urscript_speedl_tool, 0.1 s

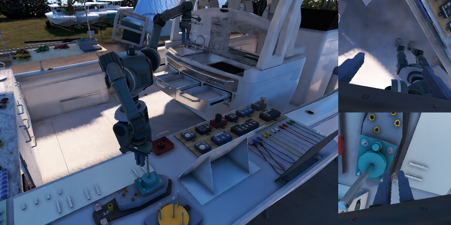R -135 712 754, 0 100 0, -90 0 45, 14. L 115 330 1575, 0 100 0, -31 0 -95, 110. Base. Camera 865, 0 51 86, 100 0 0

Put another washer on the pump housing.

speedl(in_tool([-0.107, -0.131, 0.076, 0.00, 0.00, 0.00]), a=5) # right
rq_move(234) # right
speedl(in_tool([0.000, 0.000, 0.000, 0.00, 0.00, 0.00]), a=5) # left
rq_move(0) # left
set_base([0.000, 0.000, 0.00])
